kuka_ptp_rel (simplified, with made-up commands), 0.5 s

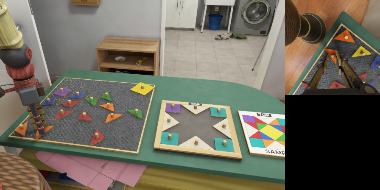R joints -14 6 45 110 0 18 65, 415 98 889, 0 0 -100, 77 64 0, 26. Torso joints 287. Camera -114 -404 1430, 82 19 -55, 22 -98 -1

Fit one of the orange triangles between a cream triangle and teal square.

PTP_REL {A1 -0.02, A2 -0.01, A3 -0.01, A4 0.01, A5 -0.07, A6 0.04, A7 0.09}
GRIP(8.1)
